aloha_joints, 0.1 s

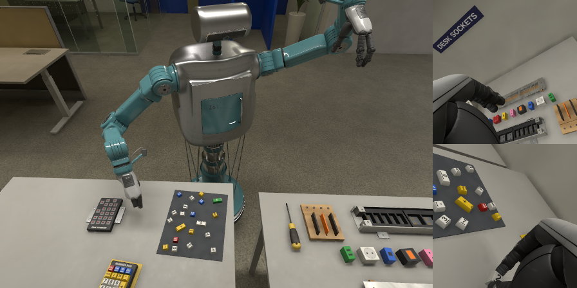R joints -12 48 25 121 53 -74 5, 390 -434 72, 1 0 -100, 100 7 1, 3, tips 15 34 124, 16 60 126, 7 45 62. L joints 134 56 -66 94 93 -115 40, 396 320 530, 0 0 -100, -100 0 0, 96, tips 15 12 123, 21 -106 124, 4 -106 125. Torso joints 353. Base. Camera 939 -332 819, -69 26 -68, 35 94 0
[2.341, 0.969, -1.157, 1.647, 1.630, -2.010, 0.699, 1.00, 0.015, 0.012, 0.123, 0.021, -0.106, 0.124, 0.004, -0.106, 0.125, -0.217, 0.845, 0.443, 2.119, 0.921, -1.285, 0.086, 0.03, 0.015, 0.034, 0.124, 0.016, 0.060, 0.126, 0.007, 0.045, 0.062, 0.353, 0.000, 0.000, 0.000]

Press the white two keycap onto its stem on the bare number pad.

[2.343, 0.968, -1.157, 1.646, 1.630, -2.011, 0.698, 1.00, 0.015, 0.012, 0.123, 0.021, -0.106, 0.124, 0.004, -0.106, 0.125, -0.343, 0.777, 0.623, 2.128, 0.860, -1.307, 0.146, 0.00, 0.016, 0.046, 0.120, 0.017, 0.048, 0.122, 0.007, 0.045, 0.062, 0.353, 0.000, 0.000, 0.000]
